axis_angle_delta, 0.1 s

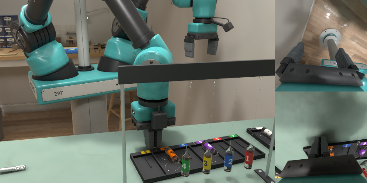R 642 -40 19, 0 -1 -100, 17 98 -1, 6. L 420 299 182, 0 0 -100, 0 -100 0, 94. Camera 1114 -333 329, -84 45 -31, 47 88 -1

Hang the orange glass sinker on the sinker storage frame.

right position: 0.0 0.0 0.6; rotation: 0.78 0.23 -0.58 0.9; gripper: 0.7
left position: 0.0 0.0 0.0
